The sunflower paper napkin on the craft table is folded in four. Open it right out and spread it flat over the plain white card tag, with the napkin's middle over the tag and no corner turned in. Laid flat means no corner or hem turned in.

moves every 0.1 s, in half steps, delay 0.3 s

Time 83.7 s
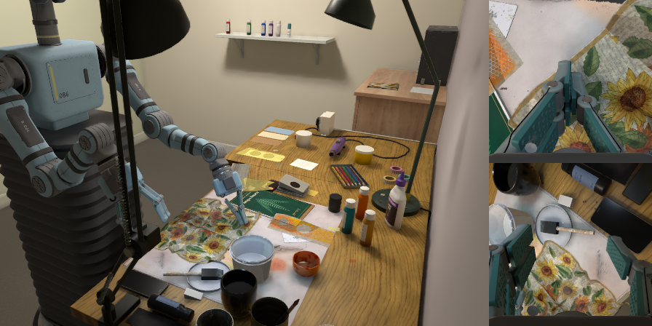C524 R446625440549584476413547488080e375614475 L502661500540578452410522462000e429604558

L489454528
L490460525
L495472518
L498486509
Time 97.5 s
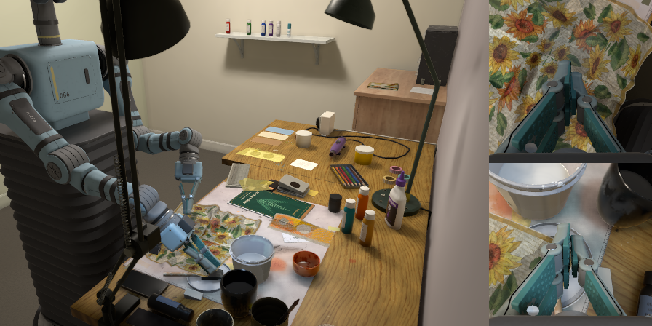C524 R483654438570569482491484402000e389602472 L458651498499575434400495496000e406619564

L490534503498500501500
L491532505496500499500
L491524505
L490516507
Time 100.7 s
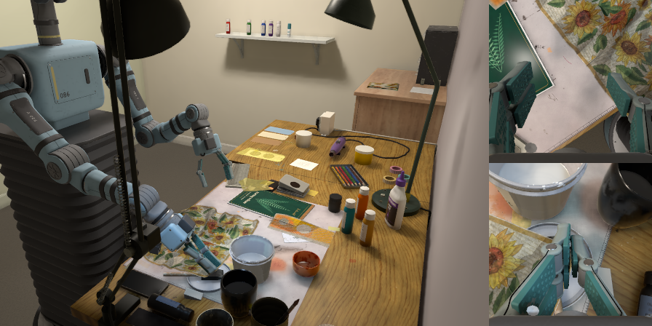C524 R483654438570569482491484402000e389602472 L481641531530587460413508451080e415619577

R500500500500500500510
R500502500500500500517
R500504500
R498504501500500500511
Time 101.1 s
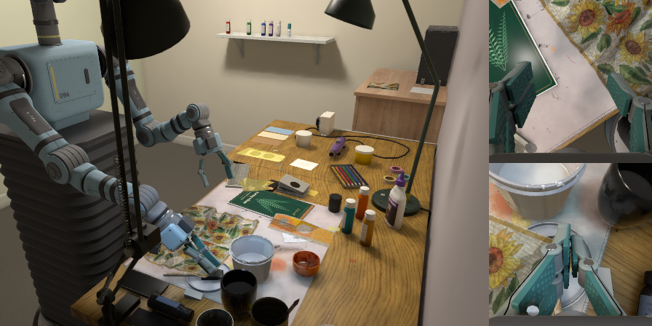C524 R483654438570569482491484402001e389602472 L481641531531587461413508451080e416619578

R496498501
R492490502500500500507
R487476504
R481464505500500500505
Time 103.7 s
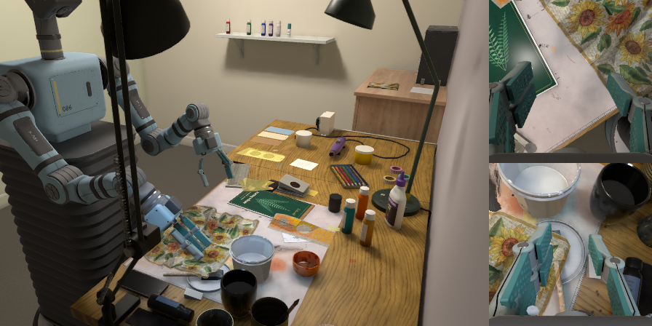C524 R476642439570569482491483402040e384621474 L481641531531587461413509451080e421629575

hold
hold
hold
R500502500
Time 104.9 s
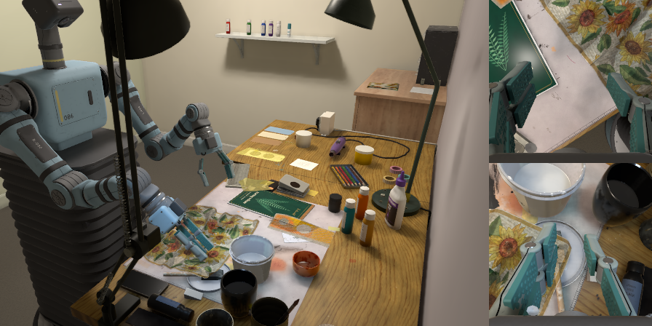C524 R478645440568571481494479402030e386622475 L481641531531587461414509451080e423631574

R505524495
R500518492
R502510485
R505504480
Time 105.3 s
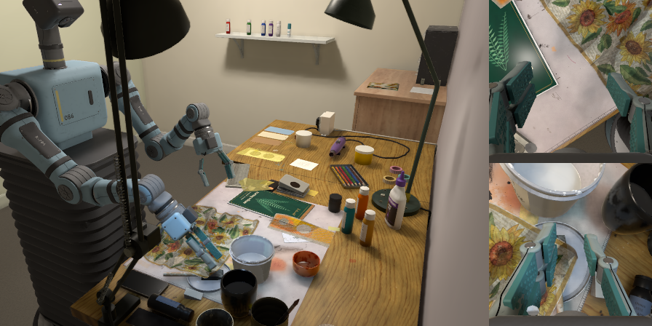C524 R483652441566572478499472404030e390619477 L481641531531587461414509451080e423631574

R506500478
R504502476
R505506480
R506510486
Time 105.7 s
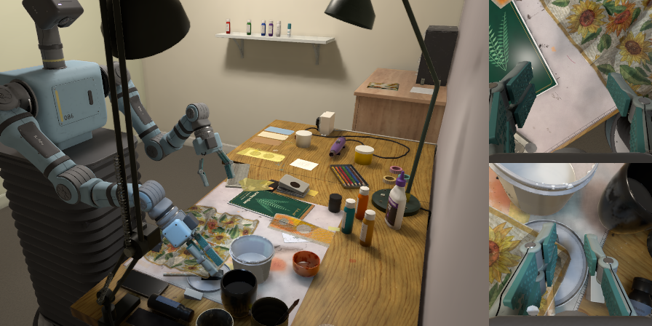C524 R484654437566572478499472404030e390618474 L481641531531587461413509451080e423631574

R507510488
R506510490
R506508492
R504508493
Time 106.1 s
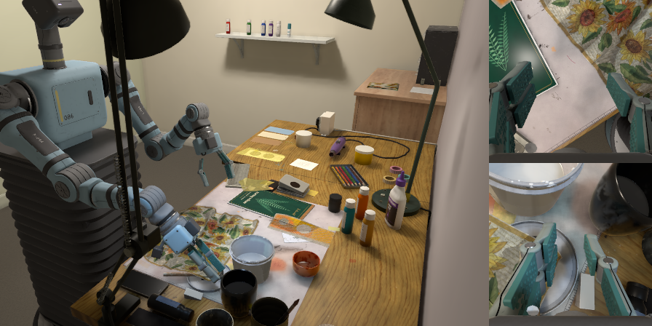C524 R485656433566572478499472404030e392615471 L481641531531587461414509451080e423631574

R503508495
R503508495
hold
hold
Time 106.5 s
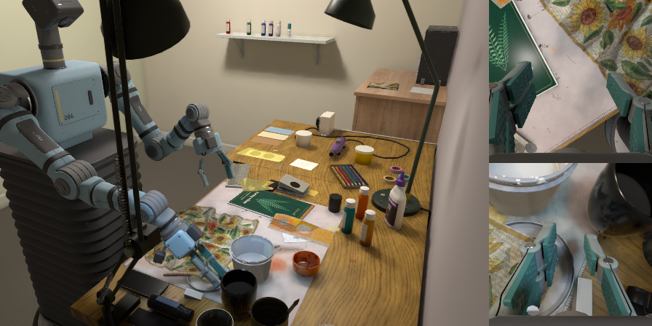C524 R486658431566572478499472404030e394612469 L481641531531587461414509451080e423631574

hold
hold
R500502500
R501500496
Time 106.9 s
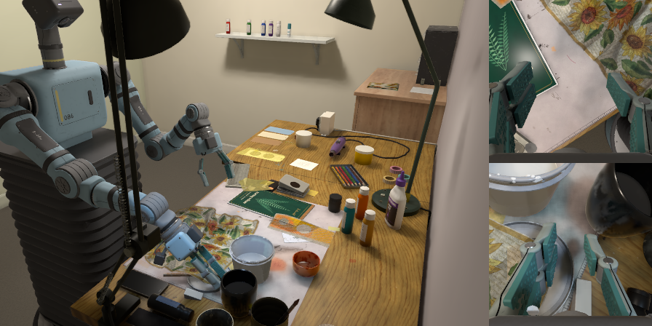C524 R487658431566572478499472404030e394610468 L481641531531587461413509451080e423631574

R500496492
R498490486
R498484484500500500504
R489472491
R479460500500500500504
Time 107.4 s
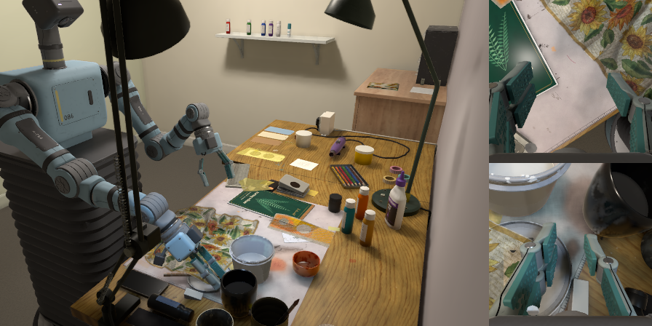C524 R486658430566572478499472404030e394610468 L481641531531587461413509451080e423631574

R476456505
R476456505
R480464503 L500500500
R488478503
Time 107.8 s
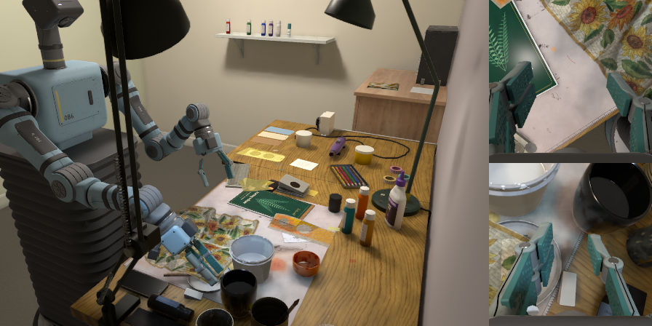C524 R483651428566572478499472404038e392612467 L481641531531587461413509451080e423631574

R494488502
R498496501500500500503
hold
hold
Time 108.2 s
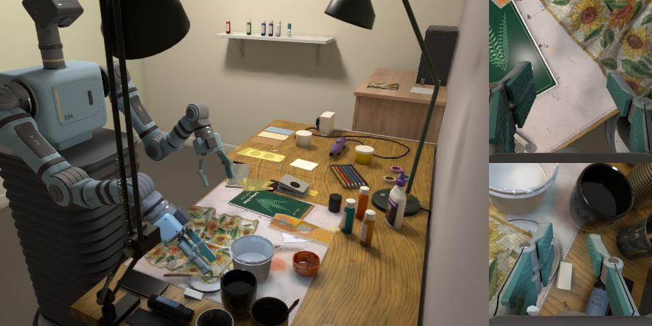C524 R480644429566572478499472404038e389616468 L481641531531587461413509451080e423631574

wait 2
L492504494501508498491
L482512486501516496476
L471518479503524495500
L464520475504530493477
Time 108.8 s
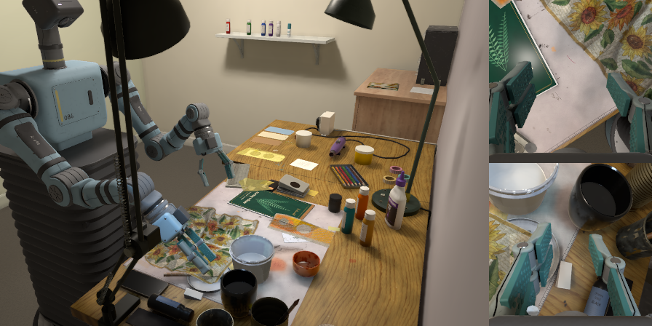C524 R480644429566572478499472404041e389616468 L481641531531587461413509451080e423631574

L461522473504534493500
L461522473504534493476
L461522473504534493500
L461522473504534493477
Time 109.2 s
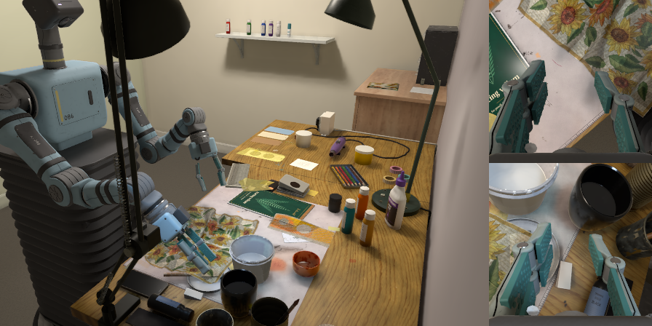C524 R480644429566572478499472404041e389616468 L476645527528586458407514466048e418633572

L463524473504534493500
L464522475504532493483
L469524479501528496500
L477528484498524501500
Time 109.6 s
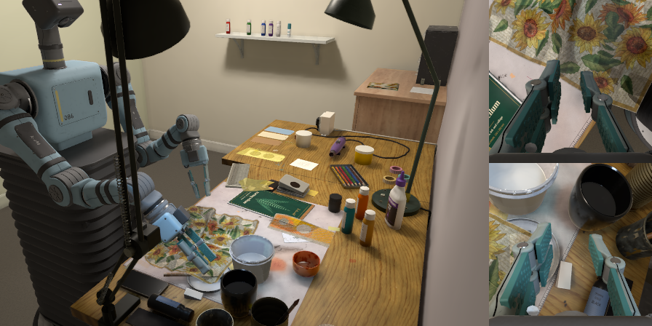C524 R480644429566572478499472404041e389616468 L468650521522586454402520491016e411636567

L485530492499514502500
L493532498
L496530501
L495526505
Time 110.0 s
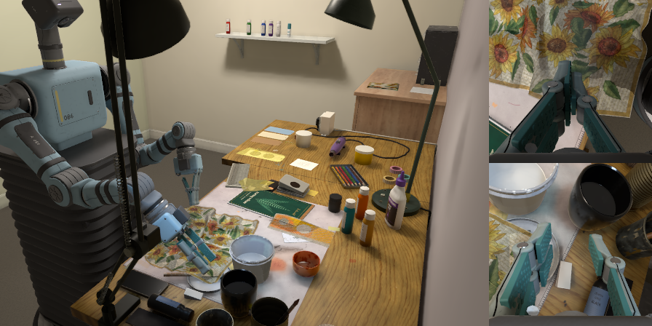C524 R480644429566572478499472404041e389616468 L461655516515586451404524512000e405637565

L497514511501498498500
L497506518503498497500
L497506519503498497500
L498506521
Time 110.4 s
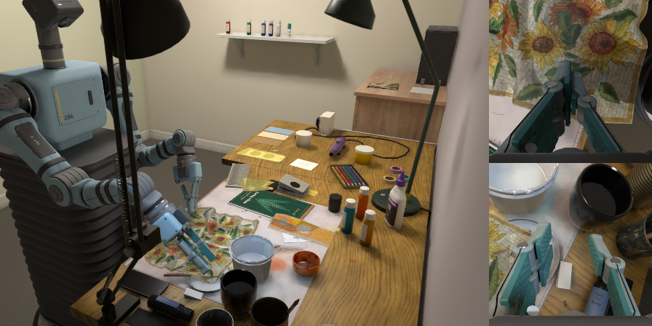C524 R480644429566572478499472404041e389616468 L460662516513586451404523514000e403638567

L498504521
L498502521502500501515
L499494517
L499480513500500500540
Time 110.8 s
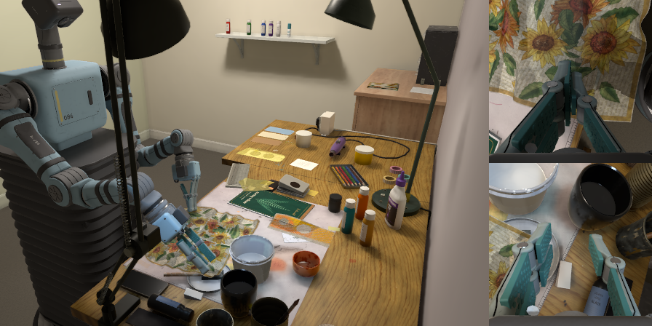C524 R480644429566572478499472404041e389616468 L459662520516586452404526514000e401639570

L500460515500498500537
L497448518500500500540
L495444520496500499530
L497446519493500498533
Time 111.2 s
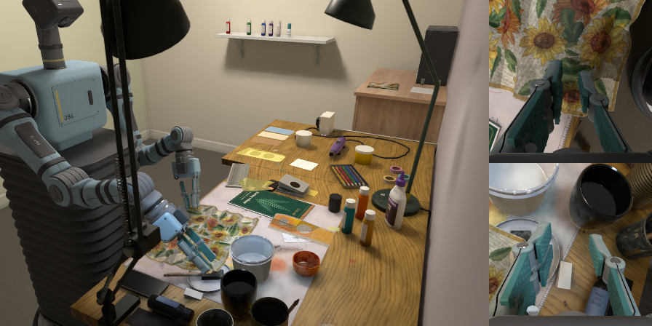C524 R480644429566572478499472404041e389616468 L459660523516586452404525514026e402640572

R501500502 L499458517492500500500
L499470511492502500500
L499484504
L501494502
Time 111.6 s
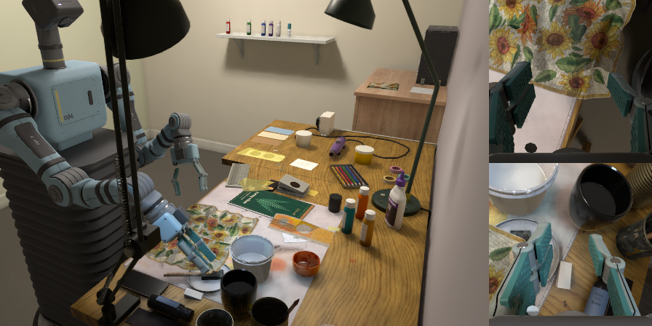C524 R480644429566572478499472404041e389616468 L458648528518585450405527512089e407639576

hold
L500500500
hold
L502496508
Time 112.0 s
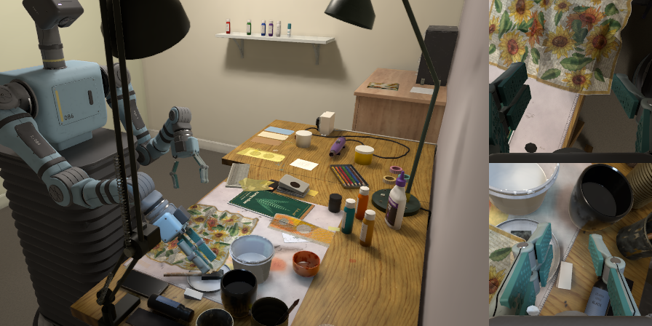C524 R480644429566572478499472404041e389616468 L458644529518583447405528512090e410639580

L503490518
L507480533
L512472544
L515470552
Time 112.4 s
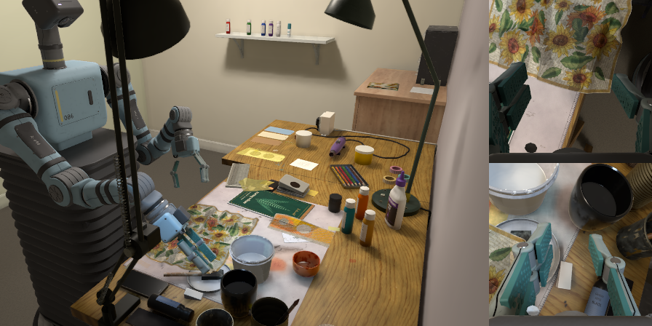C524 R480644429566572478499472404041e389616468 L458644530517583447405528512090e411638581

L516470556
L514468556
L512470551
L511478539
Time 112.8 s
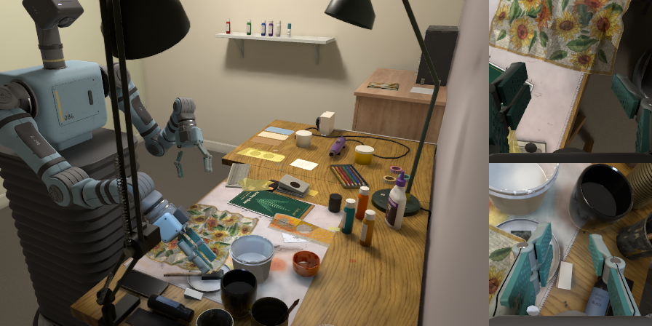C524 R480644429566572478499472404041e389616468 L461638540518583447405528512090e418635594

L506486523
hold
L501498502
hold
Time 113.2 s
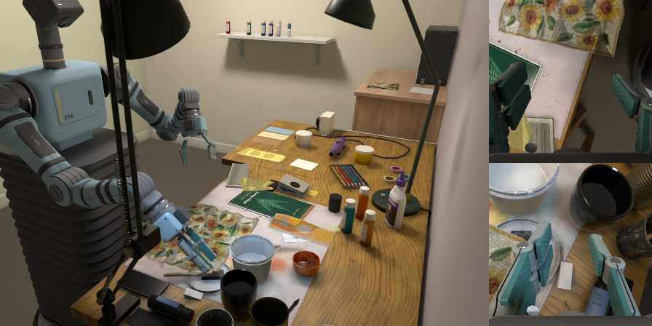C524 R480644429566572478499472404041e389616468 L463632550518583447405528512090e425626613

hold
hold
hold
hold
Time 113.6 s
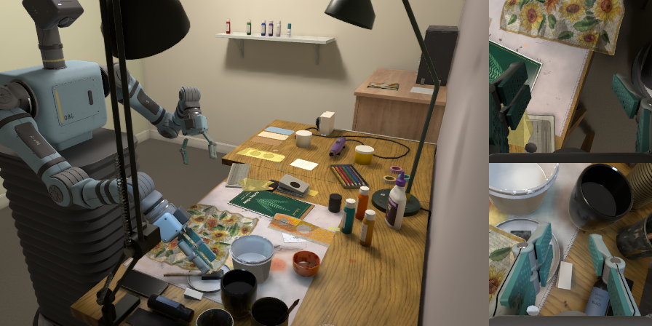C524 R480644429566572478499472404041e389616468 L463632550517583447405528512090e426625616

hold
hold
hold
hold
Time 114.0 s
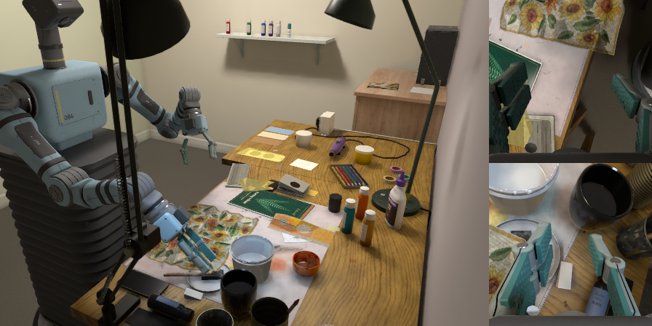C524 R480644429566572478499472404041e389616468 L463632550517583447405528512090e426625616

hold
hold
hold
hold
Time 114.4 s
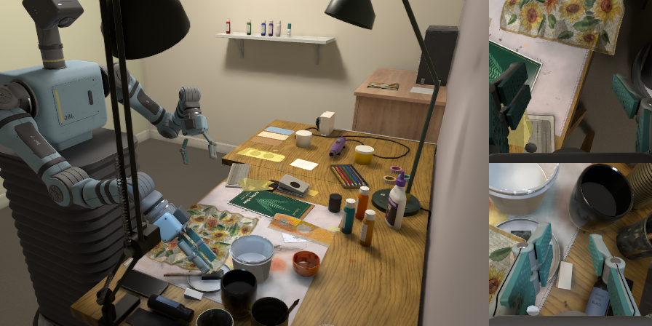C524 R480644429566572478499472404041e389616468 L463632550517583447405528512090e426625616

done
